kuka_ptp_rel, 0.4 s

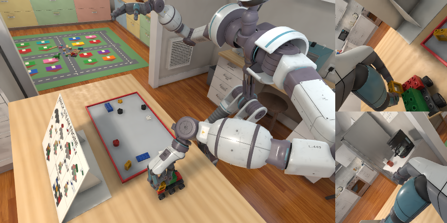R joints 17 59 31 127 -108 51 -91, 628 -411 457, 53 81 -25, 82 -57 -9, 119, tips 21 -14 152, 30 130 154, 6 130 155. L joints 103 75 -103 122 31 -75 71, 622 443 97, -3 32 -95, -97 -23 -5, 13, tips 21 -35 153, 23 -81 155, 9 -55 79. Torso joints 487. Base. Camera 766 741 783, -29 -68 -67, -95 30 10

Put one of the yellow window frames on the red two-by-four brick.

R: PTP_REL {A1 0.07, A2 0.06, A3 -0.11, A4 0.03, A5 -0.09, A6 -0.01, A7 0.12}
L: PTP_REL {A1 -0.42, A2 -0.01, A3 -0.06, A4 -0.27, A5 -0.36, A6 0.40, A7 0.18}
L: GRIP(0.0)
